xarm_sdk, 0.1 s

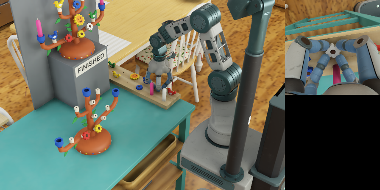R 500 -154 881, 0 0 -100, -56 83 0, 27, tips 0 -22 157, 24 0 157, 0 24 157, -22 0 157. Base. Camera -417 1143 2072, 49 -62 -62, -79 -61 -1
arm.set_servo_cartesian([499.8, -154.2, 880.7, -179.9, 0.2, -145.9])
arm.set_gripper_position(143)
arm.move_thumb(0.0, -22.4, 156.6)
arm.move_index(23.9, 0.0, 156.7)
arm.move_middle(0.0, 23.7, 157.0)
arm.move_ring(-22.1, 0.0, 157.2)
base.move(0.0, 0.0, 0.0)

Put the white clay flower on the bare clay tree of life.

arm.set_servo_cartesian([499.9, -154.2, 888.7, -179.9, 0.2, -145.9])
arm.set_gripper_position(66)
arm.move_thumb(0.0, -16.0, 153.8)
arm.move_index(12.5, 0.0, 151.5)
arm.move_middle(0.0, 12.0, 151.8)
arm.move_ring(-10.8, 0.0, 152.3)
